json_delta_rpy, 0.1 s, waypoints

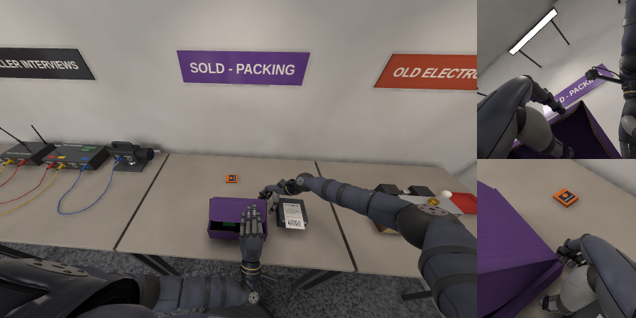R 527 -6 67, -49 25 -84, 72 66 -23, 60, tips 15 9 124, 21 84 125, 4 84 125, -12 85 122, -28 87 109. L 405 25 182, 98 18 -1, -1 0 -100, 67, tips 9 4 124, 21 -56 127, 4 -100 132, -13 -99 125, -30 -104 101. Base. Camera 130 21 728, 70 18 -69, 25 -97 0

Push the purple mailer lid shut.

{"right": {"position": {"x": -1.6, "y": -0.8, "z": -0.4}, "rotation": {"roll": 0.2, "pitch": 0.1, "yaw": 0.0}, "grip": 0.60, "thumb": {"thumb_x": 0.1, "thumb_y": 0.1, "thumb_z": 0.0}, "index": {"index_x": 0.2, "index_y": -6.2, "index_z": -0.1}, "middle": {"middle_x": 0.0, "middle_y": 0.4, "middle_z": -0.6}, "ring": {"ring_x": 0.0, "ring_y": 0.2, "ring_z": 0.0}, "little": {"little_x": 0.5, "little_y": 0.6, "little_z": -0.1}}, "left": {"position": {"x": -4.4, "y": 0.9, "z": -18.0}, "rotation": {"roll": -2.7, "pitch": 16.3, "yaw": -0.6}, "grip": 0.73, "thumb": {"thumb_x": 0.0, "thumb_y": 0.1, "thumb_z": -0.4}, "index": {"index_x": -0.4, "index_y": 4.2, "index_z": -1.4}, "middle": {"middle_x": 0.0, "middle_y": -12.1, "middle_z": -3.3}, "ring": {"ring_x": -1.0, "ring_y": -15.6, "ring_z": -4.6}, "little": {"little_x": -0.3, "little_y": -3.3, "little_z": -1.3}}, "base": {"forward": 0.0, "left": 0.0, "turn_left": -0.1}}
